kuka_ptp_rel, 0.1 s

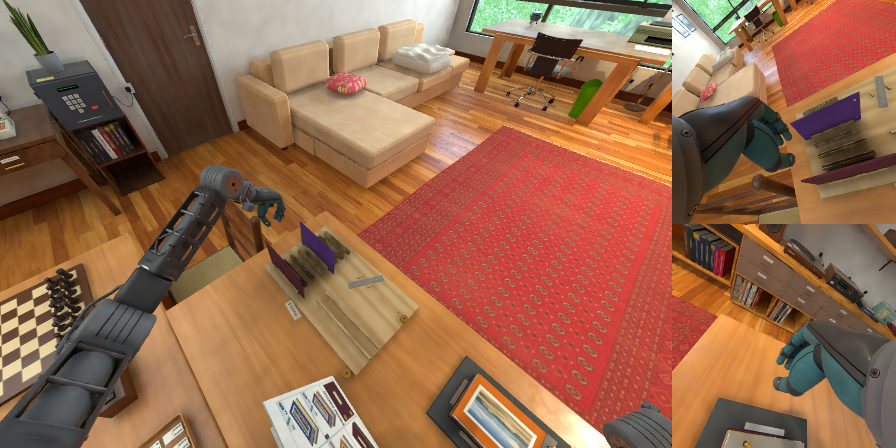R joints 49 76 -78 107 -120 101 -18, 361 -498 118, 2 0 -100, -60 -80 -1, 20, tips 15 29 124, 23 64 125, 6 64 125, -10 40 66. L joints 42 40 -19 73 53 -74 -13, 659 404 236, -6 0 -100, -95 29 6, 20, tips 15 -29 124, 24 -64 125, 6 -64 125, -10 -40 66. Torso joints 455. Base. Camera 233 28 817, 62 24 -75, 36 -93 0

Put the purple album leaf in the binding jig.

R: GRIP(20.4)
L: PTP_REL {A1 1.77, A2 -2.54, A3 -1.52, A4 -3.04, A5 -0.61, A6 0.97, A7 -1.52}
L: GRIP(19.6)
